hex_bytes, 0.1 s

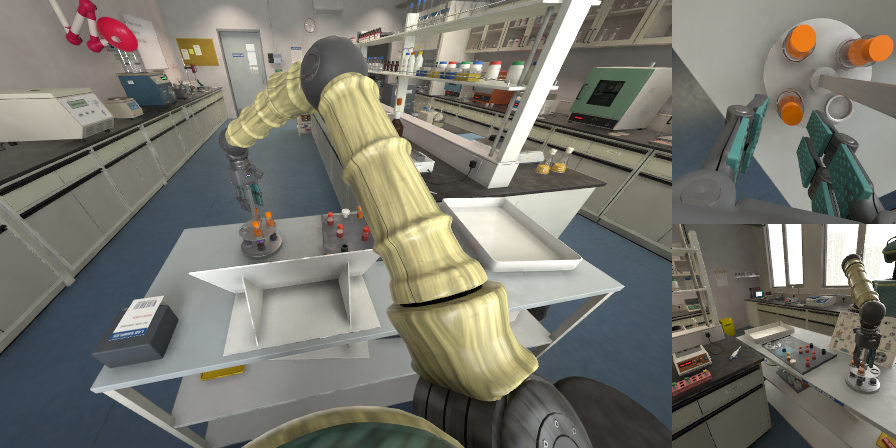R -323 442 743, 5 100 -4, -59 0 -81, 41. Base. Head -37 36. Camera 608, 0 59 81, 100 0 0

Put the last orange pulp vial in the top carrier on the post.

86276E7A58028117BEA13800800800800800
